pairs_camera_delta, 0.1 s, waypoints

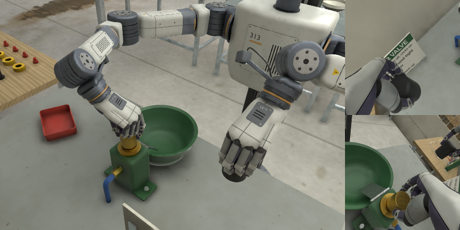R -120 52 739, -5 75 66, 97 18 -14, 23, tips 16 21 124, 20 73 126, 6 45 63, -10 43 56, -22 41 51. L 134 89 574, -4 76 65, 72 -43 55, 47, tips 16 -13 125, 21 -75 125, 4 -76 125, -12 -67 121, -28 -70 110. Base. Camera 1508, 5 -76 -65

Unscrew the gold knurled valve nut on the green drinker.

R: position x=+0 y=+0 z=+0 rotation rx=-1.2 ry=+20.5 rz=+17.9 grip=+3 thumb thumb_x=+0 thumb_y=-3 thumb_z=+0 index index_x=-1 index_y=+4 index_z=+0 middle middle_x=+0 middle_y=-1 middle_z=+2 ring ring_x=+0 ring_y=+0 ring_z=+0 little little_x=+1 little_y=-2 little_z=+2 | L: position x=-1 y=-2 z=+1 rotation rx=-0.1 ry=+0.6 rz=+0.6 grip=-16 thumb thumb_x=+0 thumb_y=-26 thumb_z=-5 index index_x=-1 index_y=+14 index_z=-3 middle middle_x=+2 middle_y=+11 middle_z=-3 ring ring_x=+0 ring_y=+2 ring_z=+0 little little_x=+0 little_y=-1 little_z=+0 | base forward=+0 left=+0 turn_left=+0.0
